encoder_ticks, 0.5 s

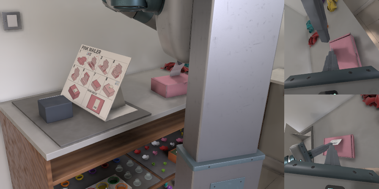R joints 104 57 -129 104 -63 25 -155, 643 -255 1073, 31 57 -76, 10 -82 -57, 0. L joints 88 -2 -117 92 -144 52 -141, 658 -204 1013, 58 -37 -73, -81 -20 -54, 0. Torso joints 873. Base. Camera -739 435 1381, 90 -27 -35, -28 -96 2
3230,2695,585,3234,1329,2337,284,0,3052,2025,711,3090,412,2635,439,0,873,0,0,2048

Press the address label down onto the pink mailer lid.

3128,2567,666,3055,1222,2515,196,0,2999,2012,695,3083,352,2652,470,0,870,0,0,2048
